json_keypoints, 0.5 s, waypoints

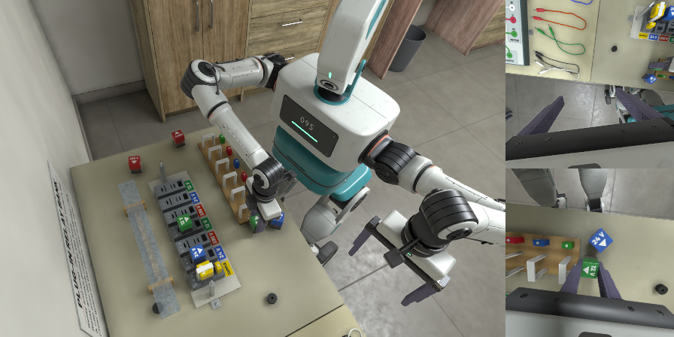R 354 59 39, 0 0 -100, 31 95 0, 34. L 335 390 278, 0 0 -100, 0 -100 0, 128. Base. Camera 753 350 952, -46 -40 -80, -74 67 10
{"right": {"points": [354.0, 58.8, 159.3, 345.5, 33.1, 39.3, 362.1, 84.4, 39.3]}, "left": {"points": [334.7, 390.5, 397.8, 334.8, 316.4, 277.8, 334.6, 464.4, 277.7]}, "base": [0.0, 0.0, 0.000]}

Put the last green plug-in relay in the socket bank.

{"right": {"points": [371.9, 22.4, 260.5, 360.3, 3.9, 140.5, 383.8, 41.0, 140.5]}, "left": {"points": [334.7, 390.5, 397.8, 334.8, 316.4, 277.8, 334.7, 464.4, 277.7]}}
